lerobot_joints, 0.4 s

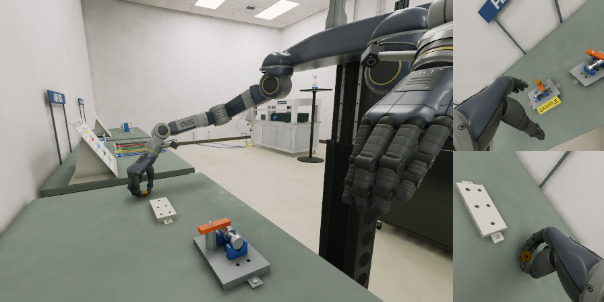R joints 60 67 -93 65 89 -45 -32, 584 -332 868, 0 0 -100, 87 50 0, 23, tips 15 26 125, 24 64 126, 6 65 126, -10 40 65, -21 39 59. L joints -93 -54 128 124 62 -102 11, 374 358 1078, 0 0 -100, -100 0 0, 96, tips 15 12 123, 21 -106 124, 4 -106 125, -13 -107 122, -28 -104 102. Torso joints 625. Base. Camera 660 497 1178, -44 -87 -21, -89 46 -2
{"right_j1.pos": 60.2, "right_j2.pos": 67.1, "right_j3.pos": -92.9, "right_j4.pos": 65.3, "right_j5.pos": 89.1, "right_j6.pos": -44.6, "right_j7.pos": -31.8, "right_grip.pos": 24, "right_thumb_x.pos": 15.0, "right_thumb_y.pos": 26.3, "right_thumb_z.pos": 124.6, "right_index_x.pos": 23.9, "right_index_y.pos": 64.4, "right_index_z.pos": 125.5, "right_middle_x.pos": 6.5, "right_middle_y.pos": 64.7, "right_middle_z.pos": 125.6, "right_ring_x.pos": -9.6, "right_ring_y.pos": 40.1, "right_ring_z.pos": 65.5, "right_little_x.pos": -21.3, "right_little_y.pos": 38.9, "right_little_z.pos": 59.4, "left_j1.pos": -92.6, "left_j2.pos": -53.9, "left_j3.pos": 127.9, "left_j4.pos": 124.3, "left_j5.pos": 62.3, "left_j6.pos": -101.9, "left_j7.pos": 11.1, "left_grip.pos": 100, "left_thumb_x.pos": 15.1, "left_thumb_y.pos": 12.0, "left_thumb_z.pos": 123.1, "left_index_x.pos": 21.1, "left_index_y.pos": -105.7, "left_index_z.pos": 124.2, "left_middle_x.pos": 4.0, "left_middle_y.pos": -106.2, "left_middle_z.pos": 125.3, "left_ring_x.pos": -12.5, "left_ring_y.pos": -106.9, "left_ring_z.pos": 121.5, "left_little_x.pos": -28.1, "left_little_y.pos": -104.4, "left_little_z.pos": 102.2, "t1.pos": 625.2, "forward.pos": 0.0, "left.pos": 0.0, "turn_left.pos": 0.0}

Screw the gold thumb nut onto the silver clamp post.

{"right_j1.pos": 60.5, "right_j2.pos": 67.7, "right_j3.pos": -92.6, "right_j4.pos": 66.0, "right_j5.pos": 89.0, "right_j6.pos": -45.2, "right_j7.pos": -31.1, "right_grip.pos": 7, "right_thumb_x.pos": 15.3, "right_thumb_y.pos": 38.4, "right_thumb_z.pos": 122.0, "right_index_x.pos": 22.8, "right_index_y.pos": 58.3, "right_index_z.pos": 124.1, "right_middle_x.pos": 5.9, "right_middle_y.pos": 58.7, "right_middle_z.pos": 123.3, "right_ring_x.pos": -9.6, "right_ring_y.pos": 40.1, "right_ring_z.pos": 60.2, "right_little_x.pos": -20.2, "right_little_y.pos": 39.9, "right_little_z.pos": 54.1, "left_j1.pos": -92.6, "left_j2.pos": -53.9, "left_j3.pos": 127.9, "left_j4.pos": 124.4, "left_j5.pos": 62.3, "left_j6.pos": -101.9, "left_j7.pos": 11.0, "left_grip.pos": 100, "left_thumb_x.pos": 15.1, "left_thumb_y.pos": 12.0, "left_thumb_z.pos": 123.1, "left_index_x.pos": 21.1, "left_index_y.pos": -105.7, "left_index_z.pos": 124.2, "left_middle_x.pos": 4.0, "left_middle_y.pos": -106.2, "left_middle_z.pos": 125.3, "left_ring_x.pos": -12.5, "left_ring_y.pos": -106.9, "left_ring_z.pos": 121.5, "left_little_x.pos": -28.1, "left_little_y.pos": -104.4, "left_little_z.pos": 102.2, "t1.pos": 625.2, "forward.pos": 0.0, "left.pos": 0.1, "turn_left.pos": 0.0}
